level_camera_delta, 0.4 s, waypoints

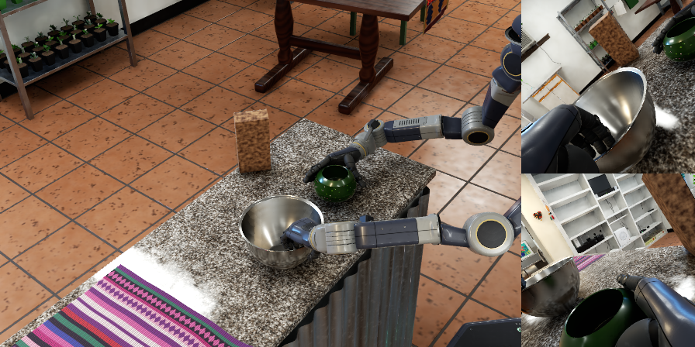R 149 1180 1512, -15 37 -92, -98 -16 10, 96, tips 17 -31 114, 25 133 108, 4 136 115, -16 134 108, -36 120 90. L 41 1123 1179, -13 97 22, 50 26 -82, 31, tips 15 -24 124, 21 -70 125, 4 -70 125, -12 -71 122, -28 -73 109. Camera 1228, -4 60 80, 100 6 0

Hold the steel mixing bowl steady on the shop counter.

R500500500500500500500t500500500i500502498m500500500r500499500l500500500 L500500500500500500487t500492500i501507499m500506498r500499500l500501500
